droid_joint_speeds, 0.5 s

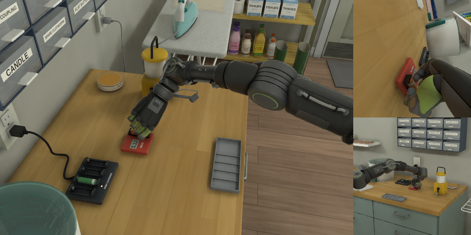R joints 109 25 -39 45 -98 73 34, 599 -407 22, 48 -14 -87, 35 94 4, 8, tips 18 34 97, 21 67 97, 6 49 71, -12 46 63, -26 44 58. Torso joints 735. Camera 543 322 704, -5 -76 -65, -100 6 1

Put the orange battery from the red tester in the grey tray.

[0.00, 0.00, 0.00, 0.00, 0.00, 0.00, -0.01, 0.91, 0.000, 0.000, 0.000, 0.000, 0.000, 0.000, 0.000, 0.000, 0.000, 0.000, 0.000, 0.000, 0.000, 0.000, 0.000, 0.000]
